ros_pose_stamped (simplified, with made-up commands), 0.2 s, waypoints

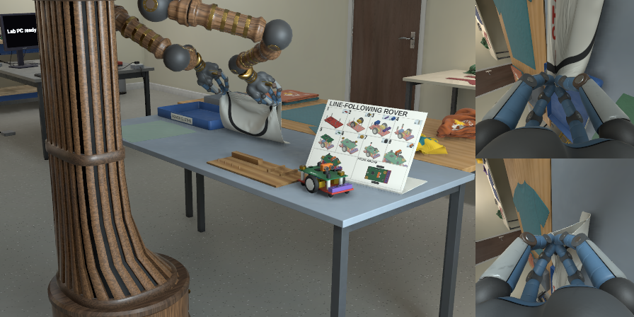R 731 -188 987, 77 0 -64, -45 71 -54, 6, tips 0 -12 179, 11 0 178, -1 13 177, -11 3 177. L 730 190 988, 72 0 -69, -49 -71 -51, 3, tips 0 13 179, 13 0 178, 0 -10 178, -10 -2 178. Base. Camera -1117 -2145 1467, 62 74 -27, 77 -64 -1
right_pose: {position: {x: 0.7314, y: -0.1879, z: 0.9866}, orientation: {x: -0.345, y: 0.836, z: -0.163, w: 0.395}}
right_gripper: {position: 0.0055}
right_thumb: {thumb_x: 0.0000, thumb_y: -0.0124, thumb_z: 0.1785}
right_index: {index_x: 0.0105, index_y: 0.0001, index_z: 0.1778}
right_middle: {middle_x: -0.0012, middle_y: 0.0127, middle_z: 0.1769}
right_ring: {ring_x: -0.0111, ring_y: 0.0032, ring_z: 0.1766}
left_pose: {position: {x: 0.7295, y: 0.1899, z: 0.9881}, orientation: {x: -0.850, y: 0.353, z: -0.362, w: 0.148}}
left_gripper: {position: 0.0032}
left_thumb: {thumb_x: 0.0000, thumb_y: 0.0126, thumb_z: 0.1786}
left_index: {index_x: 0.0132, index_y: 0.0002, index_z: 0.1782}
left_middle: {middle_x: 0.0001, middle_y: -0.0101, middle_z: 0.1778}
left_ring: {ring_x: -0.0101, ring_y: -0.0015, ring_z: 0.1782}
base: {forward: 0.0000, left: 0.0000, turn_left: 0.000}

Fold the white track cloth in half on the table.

right_pose: {position: {x: 0.7108, y: -0.1880, z: 0.9735}, orientation: {x: -0.347, y: 0.836, z: -0.164, w: 0.391}}
right_gripper: {position: 0.0005}
right_thumb: {thumb_x: 0.0000, thumb_y: 0.0112, thumb_z: 0.1625}
right_index: {index_x: -0.0215, index_y: 0.0002, index_z: 0.1540}
right_middle: {middle_x: -0.0003, middle_y: -0.0164, middle_z: 0.1549}
right_ring: {ring_x: 0.0181, ring_y: 0.0004, ring_z: 0.1545}
left_pose: {position: {x: 0.7089, y: 0.1902, z: 0.9743}, orientation: {x: -0.851, y: 0.354, z: -0.359, w: 0.149}}
left_gripper: {position: 0.0000}
left_thumb: {thumb_x: 0.0000, thumb_y: -0.0111, thumb_z: 0.1626}
left_index: {index_x: -0.0200, index_y: 0.0004, index_z: 0.1538}
left_middle: {middle_x: 0.0001, middle_y: 0.0216, middle_z: 0.1535}
left_ring: {ring_x: 0.0238, ring_y: 0.0005, ring_z: 0.1526}
base: {forward: -0.0001, left: -0.0002, turn_left: 0.000}
